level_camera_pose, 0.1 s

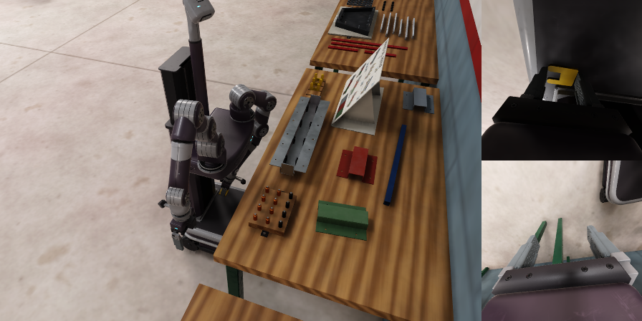R -229 1087 762, 0 100 -1, 36 1 93, 94. L -134 1589 1442, -25 96 9, -36 -1 -93, 55. Base. Camera 1855, -2 68 73, 100 2 0
R443772440500600499536501593094 L466897610475596509464499407055 B500500500

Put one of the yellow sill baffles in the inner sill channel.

R443772441 L468897611475596509464499407053
